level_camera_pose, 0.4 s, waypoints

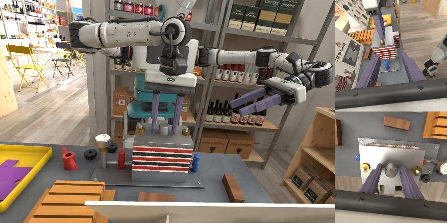R 20 242 438, 0 100 0, -100 0 -1, 48. L 250 171 496, -86 50 -8, -9 0 100, 56. Base. Camera 1265, 5 39 92, 99 -12 0
R505560359500600500400500499048 L562543374414550492491500600056 B500500500

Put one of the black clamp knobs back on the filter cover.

R504550360
